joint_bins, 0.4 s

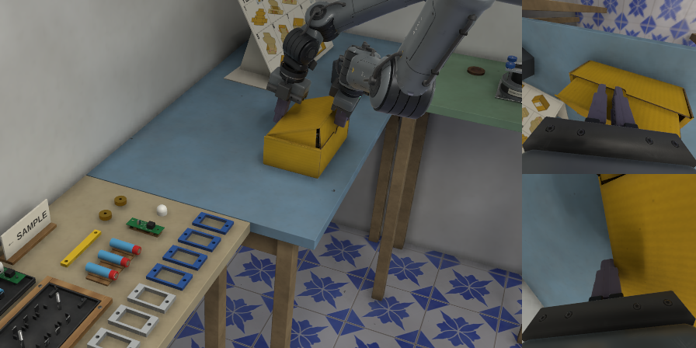R joints 38 10 -49 41 -38 -43 -25, 575 -148 76, 22 3 -98, -97 -13 -22, 0. L joints 19 -7 -57 61 -13 -51 77, 414 -178 110, 27 -34 -90, -4 93 -37, 14. Torso joints 724. Base. Camera -173 1222 913, 42 -73 -54, -85 -52 4

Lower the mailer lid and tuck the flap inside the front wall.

134 122 129 112 129 133 122 0 130 128 133 131 123 123 128 37 128 128 128 128
